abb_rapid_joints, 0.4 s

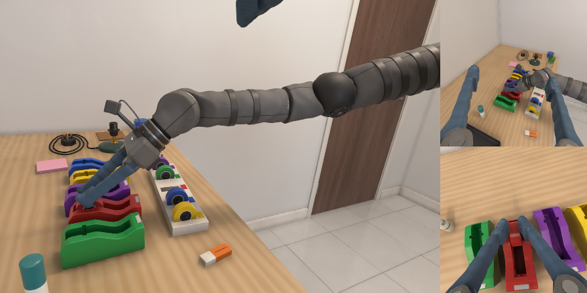R joints 63 -9 -54 31 -138 44 -25, 792 131 76, 55 50 -67, 67 -74 0, 17. L joints 36 62 -16 142 68 -73 -127, 534 218 415, 88 -39 -28, -44 -89 -11, 124. Camera 418 487 355, 28 -90 -33, -94 -32 8
T_ROB_R: MoveAbsJ [63.5,-9.4,-54.3,30.8,-138.1,44.5,-25.2], vmax, fine, tool0;
T_ROB_R: g_MoveTo 17.2;
T_ROB_L: MoveAbsJ [36.0,61.7,-16.1,141.6,68.2,-73.2,-127.0], vmax, fine, tool0;
T_ROB_L: g_MoveTo 124.0;

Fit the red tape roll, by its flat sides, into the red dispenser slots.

T_ROB_R: MoveAbsJ [63.5,-9.4,-54.3,30.9,-138.2,44.5,-25.1], vmax, fine, tool0;
T_ROB_R: g_MoveTo 44.4;
